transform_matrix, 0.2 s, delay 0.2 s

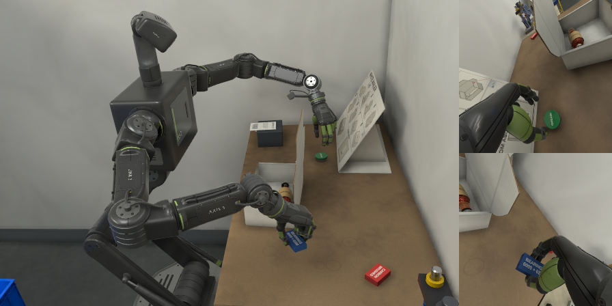R 481 -305 125, 0 0 -100, 86 51 0, 31, tips 15 21 124, 24 67 126, 6 68 125, -10 43 56, -22 42 51. L 537 326 97, 0 0 -100, -48 88 0, 57, tips 15 -11 125, 23 -83 126, 6 -83 125, -10 -40 66, -21 -39 60. Base. Camera 570 -1181 884, -23 85 -48, 97 21 -11
right matrix: -0.508 0.861 -0.002 0.481 0.861 0.508 -0.002 -0.305 -0.001 -0.002 -1.000 0.125; gripper: 0.031; thumb: 0.015 0.021 0.124; index: 0.024 0.067 0.126; middle: 0.006 0.068 0.125; ring: -0.010 0.043 0.056; little: -0.022 0.042 0.051
left matrix: -0.877 -0.480 -0.004 0.537 -0.480 0.877 0.002 0.326 0.002 0.004 -1.000 0.097; gripper: 0.057; thumb: 0.015 -0.011 0.125; index: 0.023 -0.083 0.126; middle: 0.006 -0.083 0.125; ring: -0.010 -0.040 0.066; little: -0.021 -0.039 0.060
base: 0.000 0.000 0.000

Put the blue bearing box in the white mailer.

right matrix: -0.745 0.667 -0.011 0.402 0.667 0.745 0.002 -0.258 0.009 -0.006 -1.000 0.130; gripper: 0.017; thumb: 0.016 0.035 0.122; index: 0.023 0.061 0.124; middle: 0.006 0.063 0.124; ring: -0.010 0.044 0.055; little: -0.021 0.041 0.052
left matrix: -0.877 -0.480 -0.004 0.537 -0.480 0.877 0.002 0.326 0.003 0.004 -1.000 0.097
